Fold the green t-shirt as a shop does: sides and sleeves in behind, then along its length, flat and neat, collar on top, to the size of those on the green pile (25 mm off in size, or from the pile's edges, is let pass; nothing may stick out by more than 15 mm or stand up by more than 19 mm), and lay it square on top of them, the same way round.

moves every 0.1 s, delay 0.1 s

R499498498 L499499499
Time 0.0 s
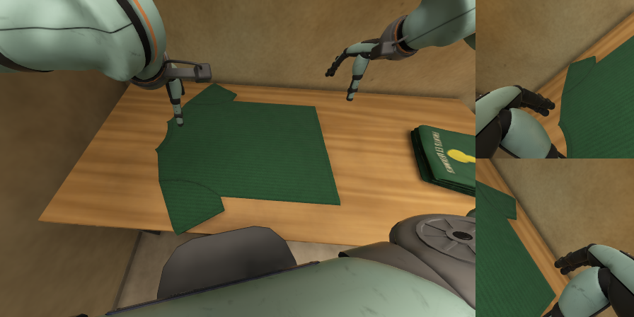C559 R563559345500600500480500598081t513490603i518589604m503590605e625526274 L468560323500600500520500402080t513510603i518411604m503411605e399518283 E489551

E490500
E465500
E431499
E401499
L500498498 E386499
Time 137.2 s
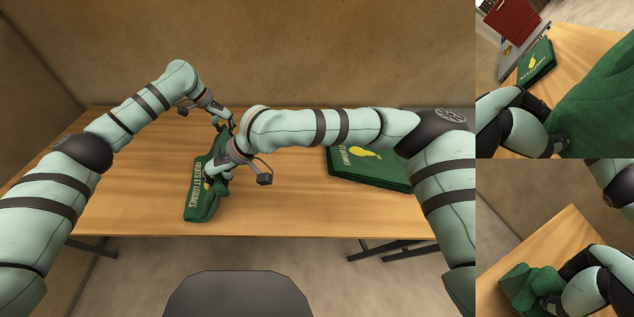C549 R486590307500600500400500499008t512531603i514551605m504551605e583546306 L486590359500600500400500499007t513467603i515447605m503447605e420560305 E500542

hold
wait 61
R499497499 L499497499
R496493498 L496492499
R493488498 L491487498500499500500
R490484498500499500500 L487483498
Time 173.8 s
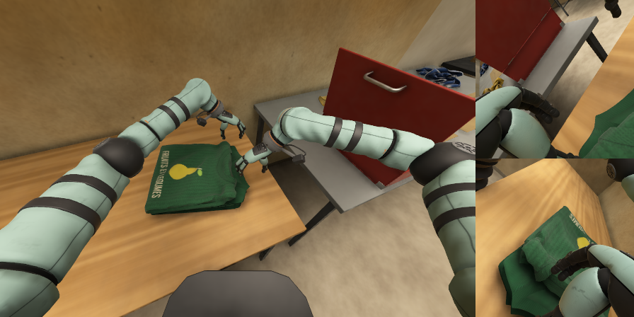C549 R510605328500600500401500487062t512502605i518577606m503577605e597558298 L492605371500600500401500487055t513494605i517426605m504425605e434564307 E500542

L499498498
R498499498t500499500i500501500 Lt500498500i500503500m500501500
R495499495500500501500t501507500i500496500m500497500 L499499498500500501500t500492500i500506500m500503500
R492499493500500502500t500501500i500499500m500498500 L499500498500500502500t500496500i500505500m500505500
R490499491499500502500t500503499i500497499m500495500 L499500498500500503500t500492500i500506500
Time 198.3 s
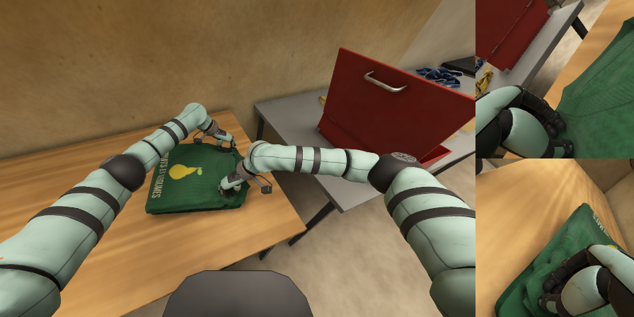C549 R492624318500600500401500487005t513531605i517548605m503549605e584570302 L486624370500600500401500487012t512474604i518449605m503448605e432574303 E500542

R506500500 L505499499m500501500
R505500500 L505500499t500499500
R504500499 L504500499
R504500499 L503499499t500498500m500499500
L502499499t500497500m500499500
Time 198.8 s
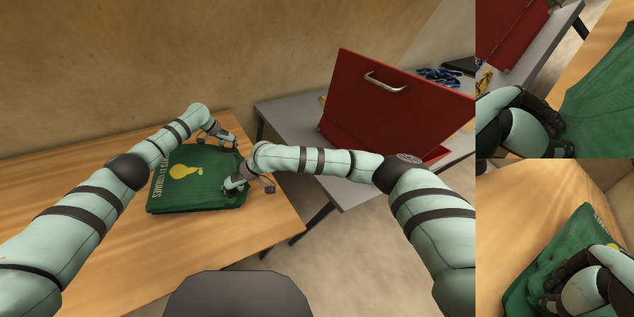C549 R495625318500600500401500487005t513531605i517548605m503549605e586570301 L488625370500600500401500487013t513475605i518449605m503449605e435574304 E500542

Li500499500
Lt500496499
hold
Rt500497500i500504501m500503500
hold
Rt500497500i501504501m500504500
Ri501503500 Li499499501
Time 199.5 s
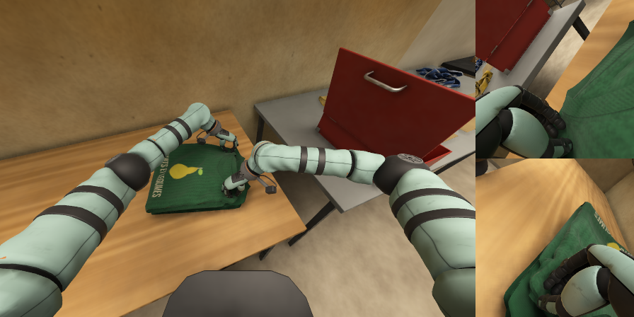C549 R495625318500600500401500487009t513529605i517551605m503551605e586570301 L488625370500600500401500487011t512472604i518449605m503449605e435574304 E500542

hold
Lt501499500
hold
Ri500499500
Rm500499500 Li501500500
hold
Lt500500501i501500499
hold
Rm500500501
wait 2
Ri499500500 Lt500500499
R500495499t500498500i499501500m500501500 L500497498t500501499m500499500
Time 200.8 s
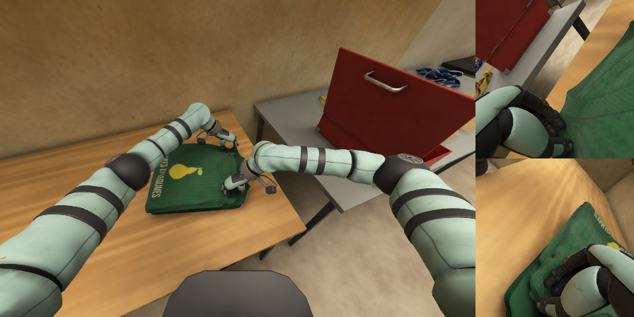C549 R495625318500600500401500487012t513527605i518552605m504552606e586570301 L488625370500600500401500487011t513472605i518448605m503449605e435574304 E500542

R500487499 L501492498t500502499
R501480499t500497500i500504501m500504500 L501487499t500503499i500498500m500498500
R502478498i500503500 L500483499
R503479497500503501500t500496500i501504500m500505500 L501481499t500504500i500496500m500497500
R504482497500507503500m500503500 L501480499500499500500
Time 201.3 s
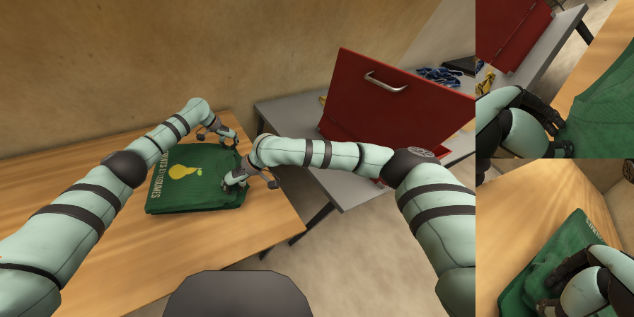C550 R496617317500600500401500488018t512525605i517555606m503555606e587565301 L489619370500600500401500487015t513475604i518447605m503447605e434572304 E500542

R507483495500509504500t500496500i500503500m500503500 L500479500500497500500t500504500i500495500m500495500
R510484493501510504500t500496500i500503500m500503500 L499479502500496500500t500503500
R513486491501510504500t500496500i500504500m500503500 L498479504500496500500t500505500i500495500m500495500
R516488489500510504500t500496500i500504500m500504500 L496479506500495500500m500496500
R518490488500511504500t500497500 L494480508500495500500t500505500i500495500m500495500
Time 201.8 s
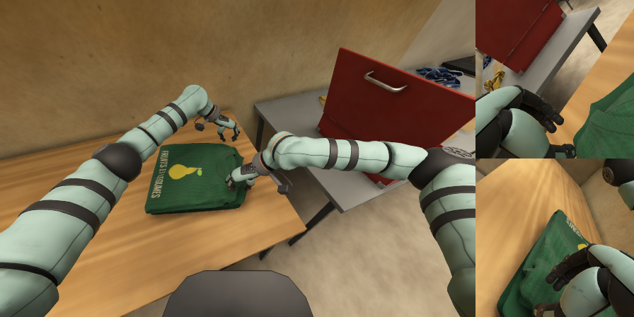C550 R501609314493600502400493506028t512519604i518560605m503560606e597561298 L488609373500600500402500481027t512480604i518441605m503441605e432567306 E500542

R519491487500510504500t500496500i500504500m500504500 L493481509500495500500t500504500m500496500
R520492486500509504500t500496500 L493482510500495500500t500505500i500496500m500496500
R520494486500509504500t500495500i500504500m500504500 L493484510500496500500i500497500m500497500
R518496486500508503500i500503500 L493486510501497500500t500504500i500496500m500496500
R517498487500507502500t501497500i500503500m500503500 L493488509501497500500
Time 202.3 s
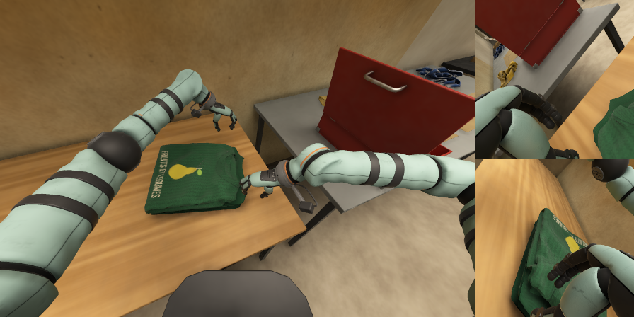C549 R512605308486599504404485524039t512514604i518565605m503565606e610559287 L485600379500600500404500473039t512486604i518435605m503435605e434561307 E500542

R513498490500505502500 L495491506
L497495501500499500500
Rt500499500i500501500
hold
L499499498
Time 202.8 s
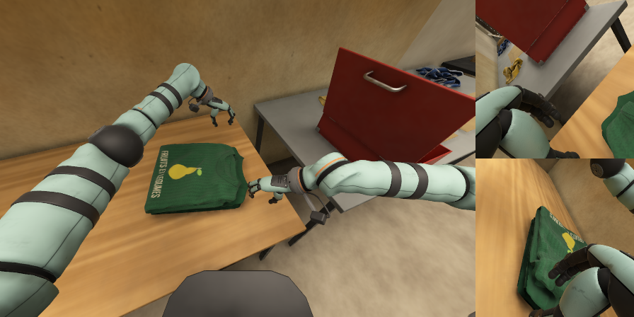C549 R516605305484599505406483530043t513512604i518567605m503567606e616559281 L483597381500600500405500470043t512488604i518433605m503432605e436557308 E500542

hold
R499499498
R497501498502502502500
R494503499504505504500
R491504499505507506500
R489505498505509507500
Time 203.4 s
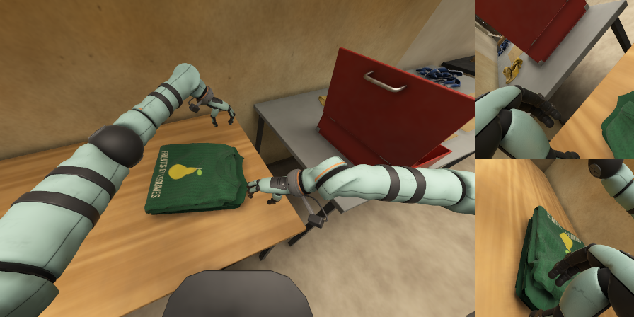C549 R515606305481598508408479532044t513511605i518567605m503567606e616562280 L483597381500600500405500470043t512488604i518433605m503432605e436557308 E500542

R487505498506510508500
R487506498507510509500t500501500i500499500
R486507498508511509500
R485507498508512510500m500499500
R485507498509512510500
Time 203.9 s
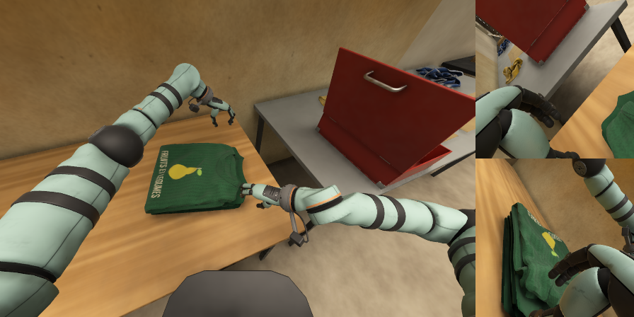C549 R508609305469592524420461545043t513512605i518567605m503567606e613583273 L483597381500600500405500470043t512488604i518433605m503432605e437557308 E500542

R485508498509512510500t500501500
R485508498508512510500
R485508498508512510500
R485507498508512509500i500499500
R486506498508511509500
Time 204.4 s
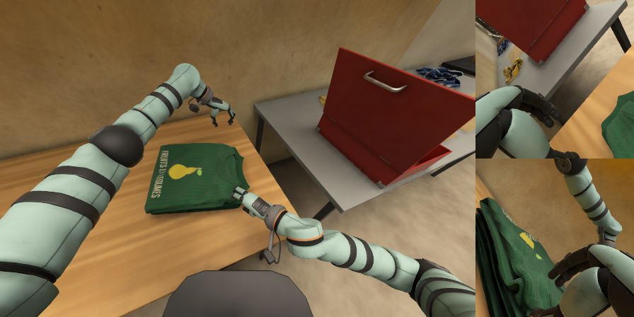C549 R499614305460580545441440554042t513512605i518567605m503566606e600609254 L483597382500600500405500470043t512488604i518433605m503432605e437557308 E500542

R487506498508510508500
R488506498507509507500
R489505499506508506500
R491504499505507505500e478508477
R495502499503504503500e488504488
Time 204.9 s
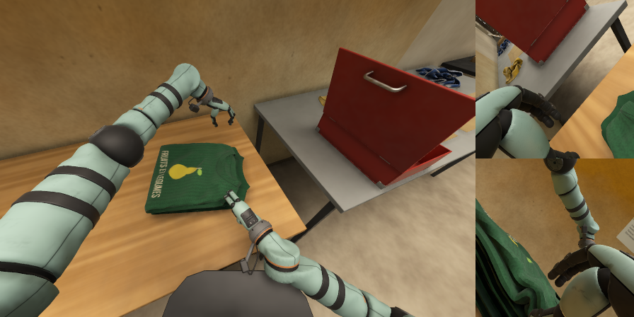C549 R493617306459567561461426555041t513513605i518566605m503566606e584622233 L483597382500600500405500470043t512488604i518433605m503432605e437557308 E500542

hold
hold
hold
hold
R498499501500501501500
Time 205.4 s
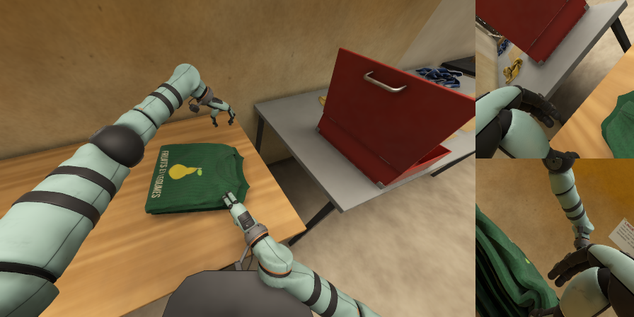C549 R491618306459565565465424554041t513513605i518566605m503566606e581623230 L483597382500600500405500470043t512488604i518433605m503432605e437557308 E500542

R497500503i500501500
R496500504500501500500
R496500505500502500500t500499500m500501500
R495500506500502500500
R495500506t500498500i500501500
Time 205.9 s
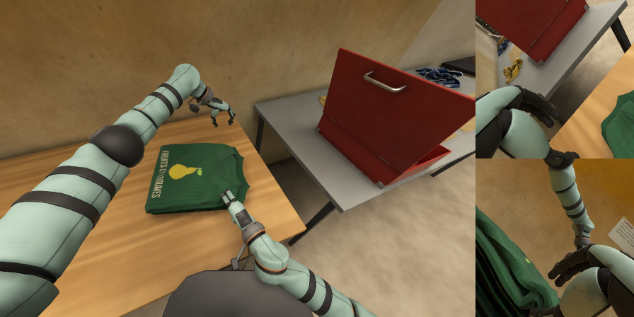C549 R490619308460564565467424555041t513513605i518567605m503567606e578624230 L483597382500600500405500470043t512488604i518433605m503432605e437557308 E500542

R494499506500502500500t500499500
R494500507500503500500
R496500507
R497499508500502500500
R498498509500503500500
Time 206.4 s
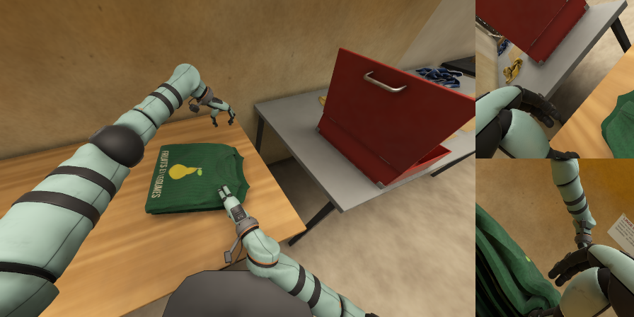C549 R487619312463565567469424556043t513511605i518567605m503567606e573625232 L483597382500600500405500470043t512488604i518433605m503432605e437557308 E500542

R498498509
R499499509
R499499508
R498498507
R498498507
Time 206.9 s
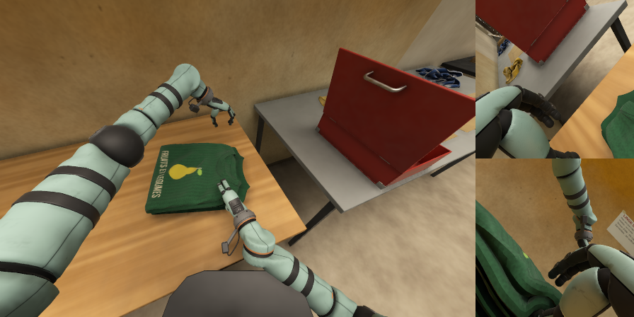C549 R486620318464565567470424557043t513511605i518567605m503567606e570625236 L483597382500600500405500470043t512488604i518433605m503432605e437557308 E500542

R499498506
R500498504
R500498502
hold
hold
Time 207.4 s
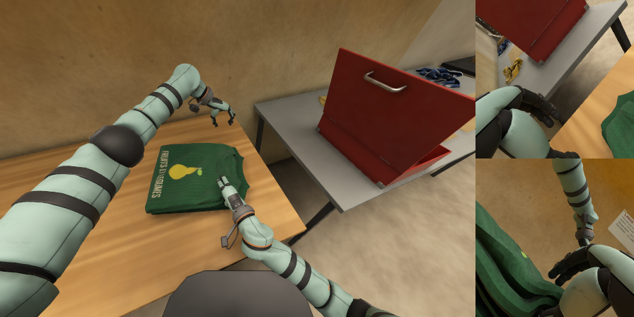C549 R485619321464565567470424557043t513511605i518567605m503567606e569625238 L483597382500600500405500470043t512488604i518433605m503432605e437557308 E500542

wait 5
R501497499
R502496500
R502495501e503499506
R502495501e503499506
R503494500e502499505
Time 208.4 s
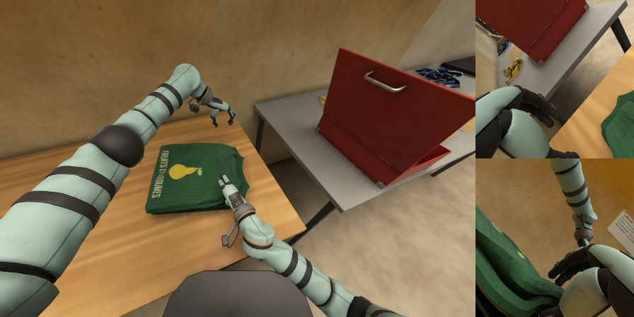C549 R486618321464565567470424557043t513511605i518567605m503567606e570625239 L483597382500600500405500470043t512488604i518433605m503432605e437557308 E500542

R503494500e503499504
R504494501e503499504
R504495501e503499504
R504495501e503499504
R504495500e503499503
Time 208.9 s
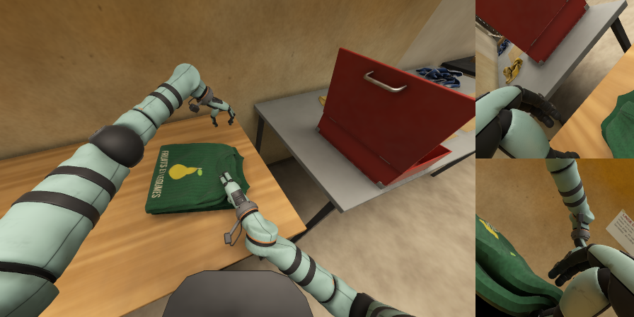C549 R488616322464565567470424557043t513511605i518567605m503567606e571624241 L483597382500600500405500470043t512488604i518433605m503432605e437557308 E500542

R504496500e503499502
R504497500e503499502
Re502499502
hold
hold
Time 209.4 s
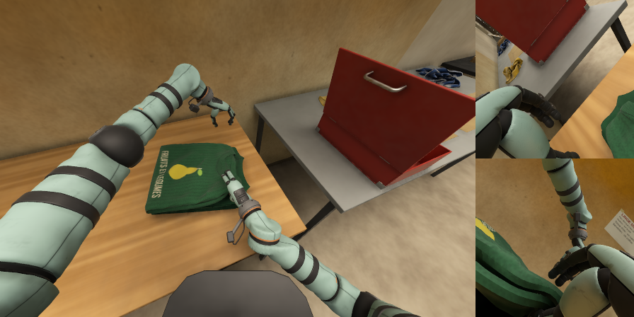C549 R490615322464565568470424557043t513511605i518567605m503567606e573624242 L483597382500600500405500470043t512488604i518433605m503432605e437557308 E500542

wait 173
R500498499500499500500
R501498499501496500500t500499500m500501500
R501498500501494500500
R501498500500494500500i500501500
R501498500500494500500
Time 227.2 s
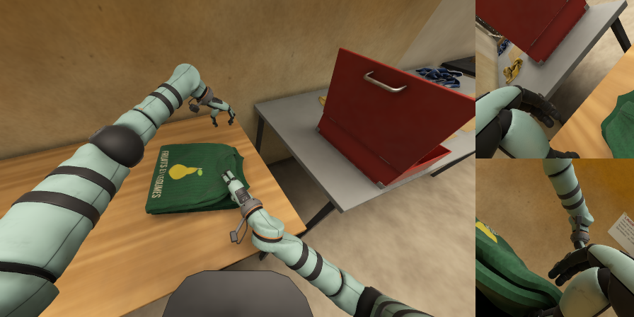C549 R490615323460564566467423555044t513511605i518567605m503568606e576623244 L483597382500600500405500470043t512488604i518433605m503432605e437557308 E500542

R501498499500492500500
R501498500501491500500
R501498500501492501500t500499500i500501500m500501500
R501498500500492501500
R501498500500491500500i500501500
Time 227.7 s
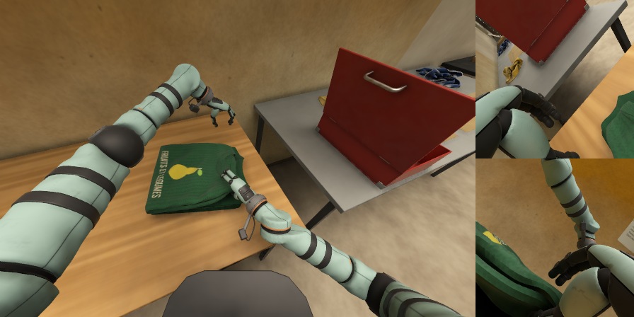C549 R490614323451564560460423549046t513510605i518568605m503568606e584619251 L483597382500600500405500470043t512488604i518433605m503432605e437557308 E500542

R501499501500490500500
R501499501500490500500
R501498501501491500500
R501498501501491500500
R500498502500490501500
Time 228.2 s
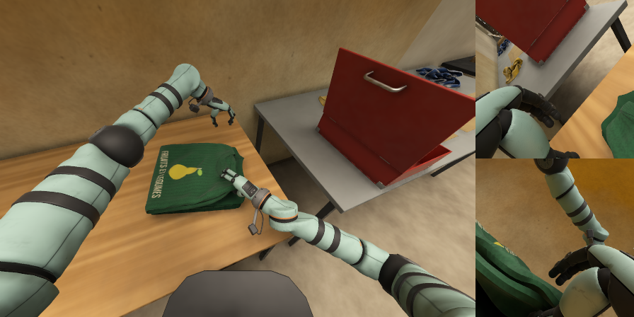C549 R490614323441563550452422541047t513510605i518569605m503569606e593612259 L483597382500600500405500470043t512488604i518433605m503432605e437557308 E500542

R498498504500490501500
R497498505500491500500
R497499506500491500500
R497498507501492501500
R496498507501493501500
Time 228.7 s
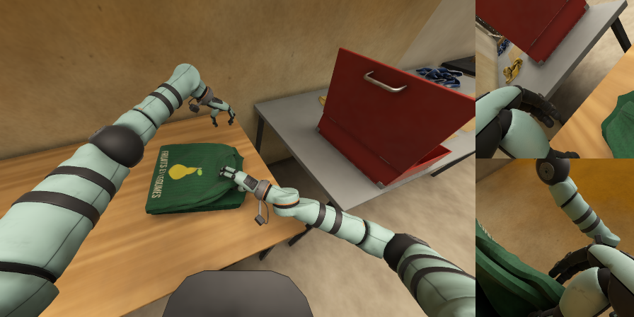C549 R489614326432562539446422531047t513510605i518569605m503569606e597604269 L483597382500600500405500470043t512488604i518433605m503432605e437557308 E500542

R496498509500494500500
R496498512500496500500t499499500
R495498514500497500500
R495498513500498499500
R498498508500499499500
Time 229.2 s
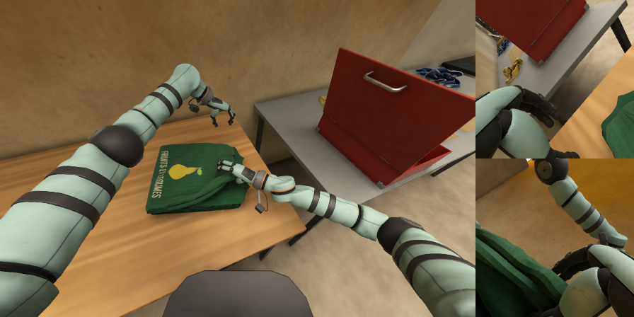C549 R486614332429562533444421526048t513509605i518569605m503569606e595599277 L483597382500600500405500470043t512488604i518433605m503432605e437557308 E500542

hold
R500498499
hold
hold
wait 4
R501499494500501500500t499501500
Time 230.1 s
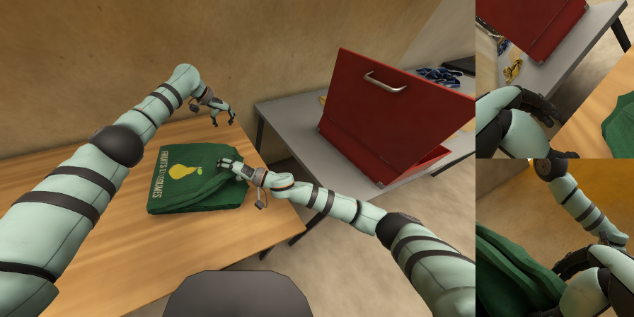C549 R486613334429562533444422526048t513509605i518569605m503569606e594597279 L483597381500600500405500470043t512488604i518433605m503432605e437557308 E500542

R503499489500503500500m500499500
R505499487501505500500t500505500i500497500m500498499
R505499486501506500500t500502500i500499500m500499500
R504499487500506500500t500504500i500497500m500498500
R503498489500506500500t500499500i499500500m501500500
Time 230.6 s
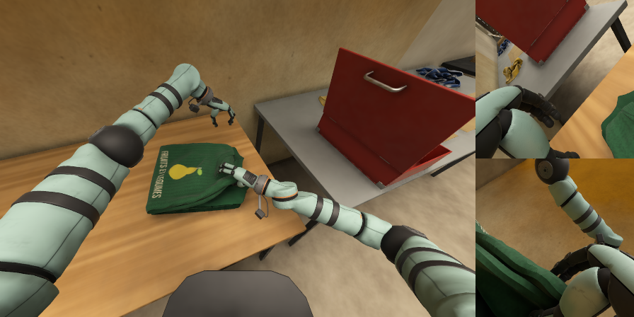C549 R488614328432562538446422530044t513512605i518568605m503568605e596602273 L483597382500600500405500470043t512488604i518433605m503432605e437557308 E500542

R502499491500507500500i499500500m500500499
R502499492500508501500i500501500m500501500
R502498492500508501500
R502498493500508500500
R501499494500508500500e493511486
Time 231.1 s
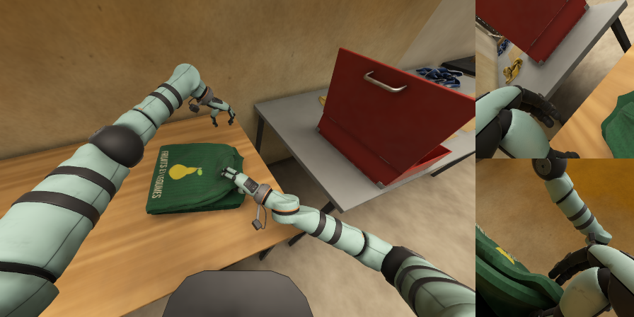C549 R490613324437562547451421538044t513511605i518568605m504568605e595609263 L483597382500600500405500470043t512488604i518433605m503432605e437557308 E500542

R501499494500508500500
R501499495501508500500
R501498495501508500500
R500498495500508500500
R500499495500508500500
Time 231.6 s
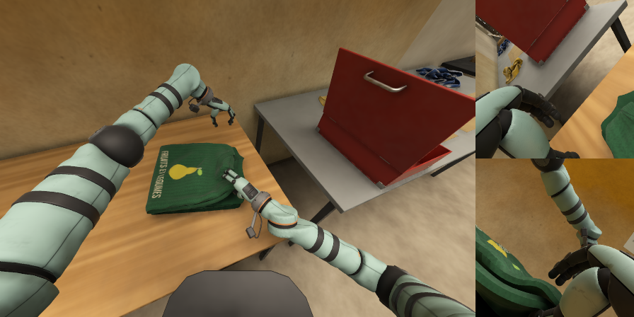C549 R491614322445562557457421544045t513511605i518568605m504568605e590615254 L483597382500600500405500470043t512488604i518433605m503432605e437557308 E500542

R500499496500508500500
R499499496500507500500
R499499497500506500500
R499498497500506500500
R499498497500505499500
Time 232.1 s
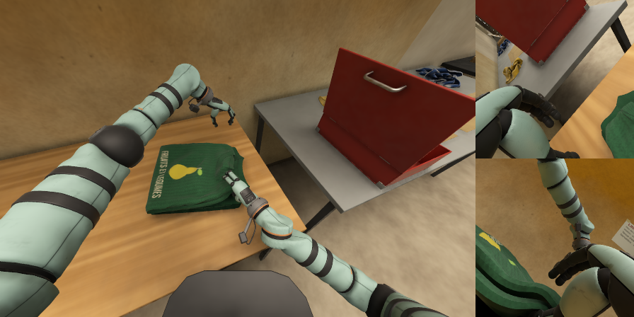C549 R491614321453562563464421550045t513511605i518568605m504568605e583621245 L483597382500600500405500470043t512488604i518433605m503432605e437557308 E500542

R500499497500504499500
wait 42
Rt500501500i500499500m500499500
Rt500503500i500498500
R499499499t501510499i500494499m500496499
Rt500503500i500498500m500499500
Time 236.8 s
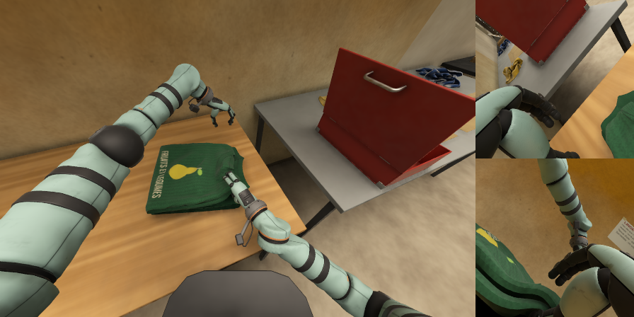C549 R491614320457562565465422552043t513511605i518567605m504568605e579622242 L483597382500600500405500470043t512488604i518433605m503432605e437557308 E500542

Rt501511498i500493499m500495499
Rt499500500i500498500m500497500
Rt500502500m500499500
Rt500506499i500496500m500498500
R500499499t500500501i500498500m500496500
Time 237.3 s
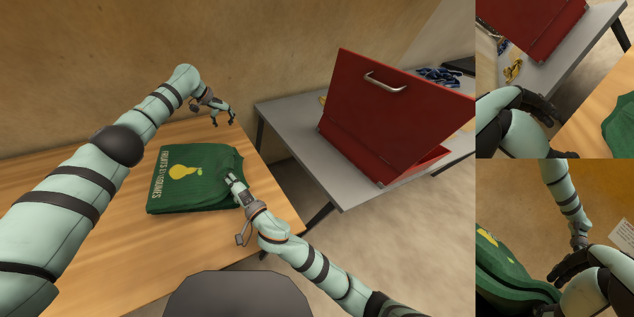C549 R491614320457562565465422552031t513519604i518561605m504563605e579622242 L483597382500600500405500470043t512488604i518433605m503432605e437557308 E500542

Rt500505499i500497500m500497500
Rt500497501i500501501
R500499499t500502500i500499500
Rt500509498i500494499m500497499
Rt500499500i500499500m500499500
R500499499t500506499i500495499m500498500
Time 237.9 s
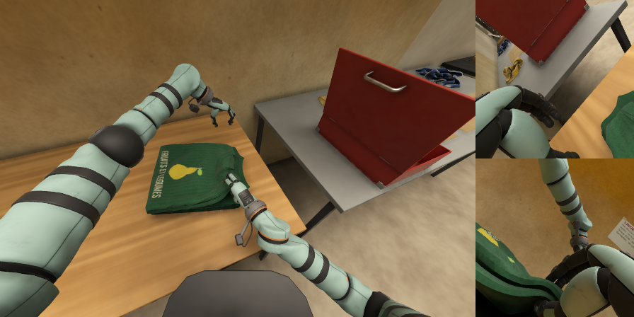C549 R491614320457562565465422552020t513525604i518556605m504559604e579622242 L483597382500600500405500470043t512488604i518433605m503432605e437557308 E500542

Rt500498501i500500501m500499501
Rt500500501i500498501m500496501
R500499499
Rt500506499i500496499m500498499
Rt501516495i500489496m500495498
Rt502522492i499486495m500493497
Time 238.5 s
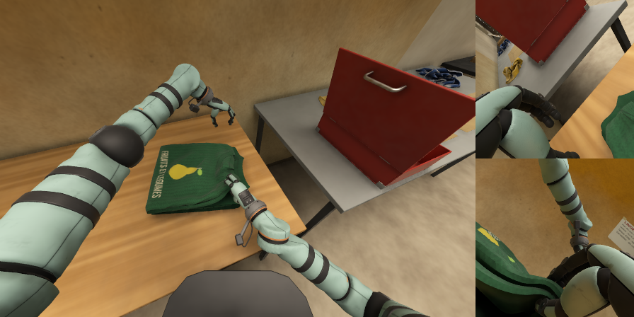C549 R491614320457562565465422552015t513527604i518553605m504555605e579622242 L483597382500600500405500470043t512488604i518433605m503432605e437557308 E500542

R500499499
hold
R500499499i500489496
Rt502514494m500496499
hold
R500499499t501515494
Ri499488496
Rm500496499
hold
Rt502516493i500487495m500495498
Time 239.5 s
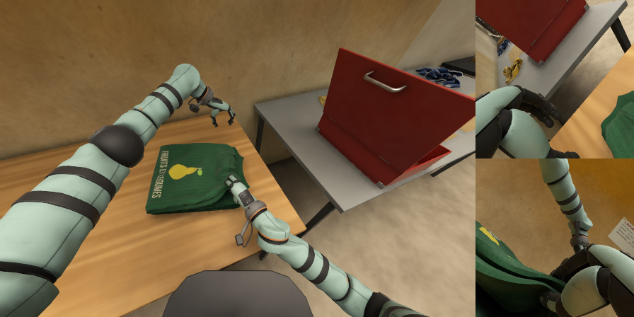C549 R491615320457562565466422552003t513534603i517549605m503550604e579622241 L483597382500600500405500470043t512488604i518433605m503432605e437557308 E500542

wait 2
R500497499501501501500
R500496498
R500495497501501501500
R501494497
R501493497502501501500
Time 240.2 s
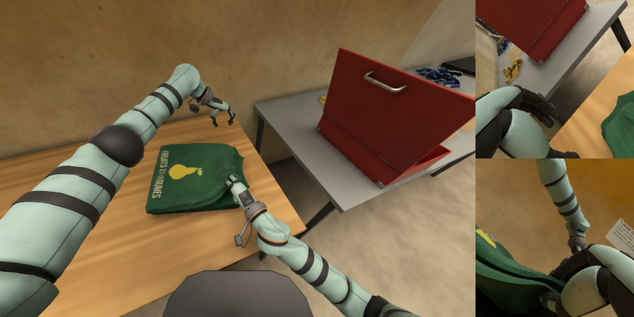C549 R491613320457561567467421551003t514534603i518549605m503550604e578623240 L483597382500600500405500470043t512488604i518433605m503432605e437557308 E500542

R501492497
R501492497502501501500
R500493497502501501500
R500493496502501501500
R501493497
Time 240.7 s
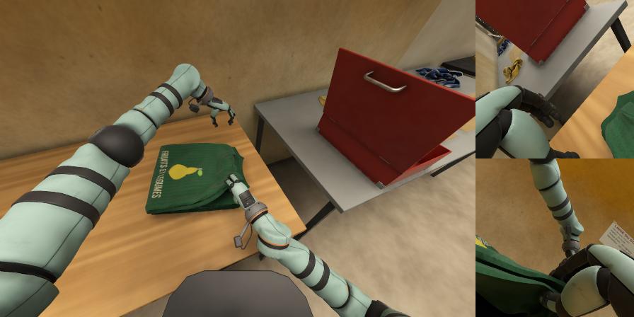C549 R492610319457558569470418549003t514534603i518549605m503550604e577623238 L483597382500600500405500470043t512488604i518433605m503432605e437557308 E500542

R501494497501500501500
R500495498e501499502
R500496498501501500500e501499503
Re500500502
R500499499
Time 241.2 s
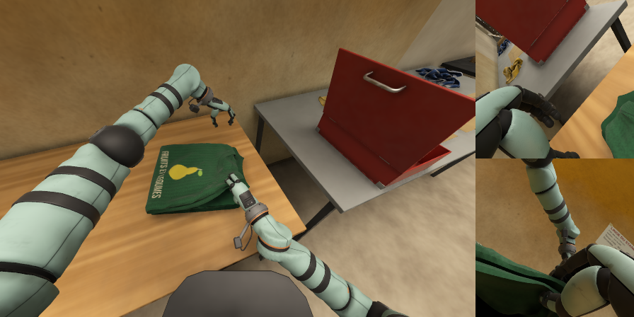C549 R492608318457556571471417548003t514534603i518549605m503550604e577623237 L483597382500600500405500470043t512488604i518433605m503432605e437557308 E500542

hold
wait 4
L499498498 B500500499
R498499499500499500500 L497498498500499500500 B500500498
R497498499 L495499498 B500501496
R497498499500499500500 L494499498500499500500 B500501494
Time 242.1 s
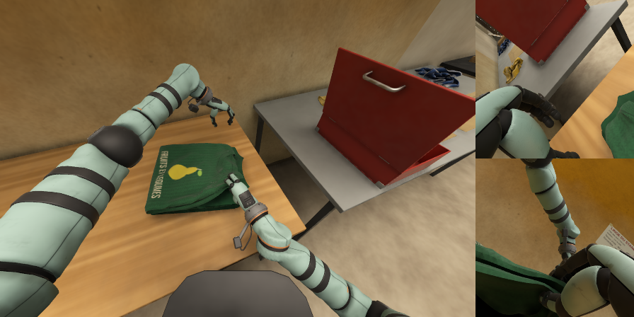C549 R491608318457556570470417548003t514534603i518549605m503550604e577623238 L482597382500600500405500469043t512488604i518433605m503432605e436557308 E500542

R496498499500498500500 L492498498500498500500 B499501492
R495499499500498500500 L490498497501498500500 B499501491
R494499498500498500500 L489498497501498500500 B499502489
R493498499500497500500 L487498497500498500500 B499502488
R492498499500497500500 L486498497500497500500 B499502486
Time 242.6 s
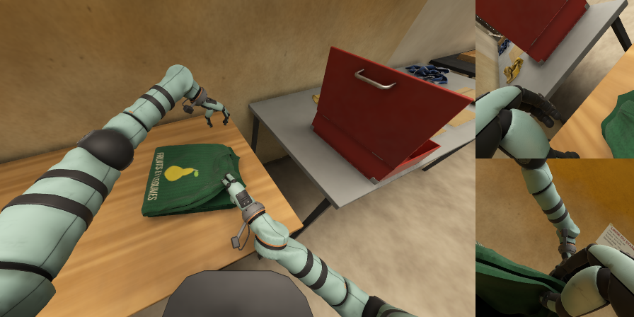C549 R488608318454556569469417547003t514534603i518549605m503550604e577623240 L477597381500600501406500466043t512488604i518433605m503432605e430559307 E500542

R492498499500497500500 L485499497500497500500e485500498 B500502485
R492499499500497500500 L484499496500497500500e485500498 B499502484
R491499499500496500500 L482498497500496500500e485501496 B499503482
R490498498501496500500 L481497495500496500500 B499503481
R489498498500496500500 L480498495500496500500 B499503480
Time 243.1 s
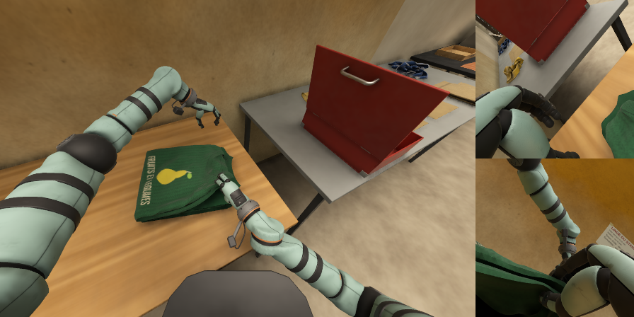C549 R483608318450556566466417545003t514534603i518549605m503550604e576623245 L468597380500600501408500460043t512488604i518433605m503432605e421560305 E500542

R489499498500496500500 L480499495500496500500 B499503479
R489499498500495500500 L479499495500496500500 B499503478
R488499497500495500500 L478498494500496500500 B498503478
R488498497500495500500 L478498493499495500500 B498503477
R488498496500495500500 L477498492500495500500 B499504477
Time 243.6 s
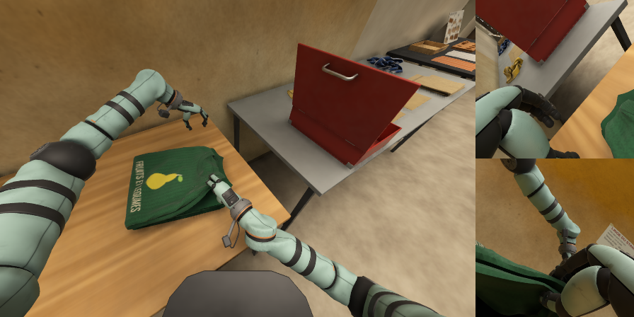C549 R477608317445556561462417542003t514534603i518549605m503550604e574622250 L456598378500600500412500453043t512488604i518433605m503432605e410562300 E500542

R488498497500495500500 L477499493500495500500 B499504477
R487499497500495500500 L477499493500495500500 B499503476
R488499496500495500500 L477498492500495500500 B499503475
R489498496500495500500 L479498491500496500500 B498504476
R488498496500495500500 L479498491500496500500 B498504476
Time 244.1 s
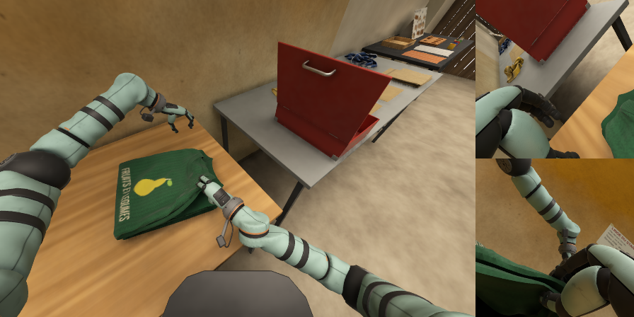C549 R470608315439556556458417538003t514534603i518549605m503550604e572621255 L444598374500600501417500445043t512488604i518433605m503432605e400563294 E500542

R488498495500495500500 L478498490500495500500 B499503476
R489498495500496500500 L478498490500495500500 B499503477
R490499496500496501500 L480499491499496500500 B498504478
R490499495500495501500 L481498491499496500500 B498504478
R490498495500495500500 L481498490500496500500 B499503478
